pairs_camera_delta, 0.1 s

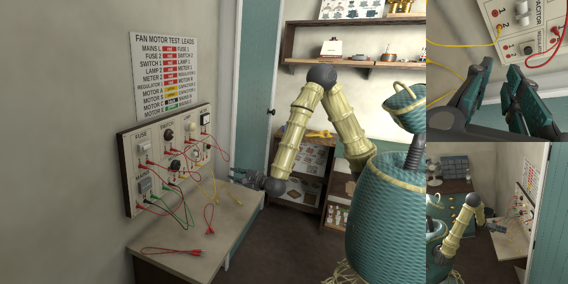R 103 152 1189, -64 -11 76, 34 -93 15, 24. Base. Camera 1500, 2 -94 -34

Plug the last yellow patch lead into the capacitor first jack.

position x=+32 y=+1 z=-2 rotation rx=-13.7 ry=+17.9 rz=+8.6 | base forward=+0 left=+0 turn_left=+0.0
